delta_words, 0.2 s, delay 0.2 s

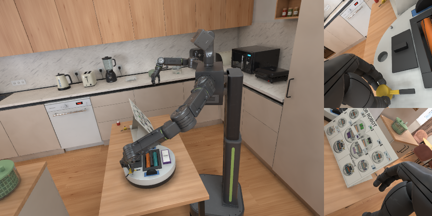R -103 492 1671, 0 100 0, -70 0 -72, 45, tips 13 10 104, 20 68 105, 6 68 105, -8 34 56, -18 33 50. L -250 714 806, 1 100 0, 59 -1 -81, 16, tips 12 -23 105, 20 -52 106, 5 -52 105, -9 -36 47, -18 -35 43. Base. Camera 1661, -4 41 91, 99 11 0

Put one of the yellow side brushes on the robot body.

R right 0 tipaway 0 open 1t500499500i500500500m500500500r500500500l500500499 L right 1 down 8 away 1 tipaway 2 ccw 1 tipright 2 close 15t501489497i499508498m500505498r500501500l500500500 B500500500
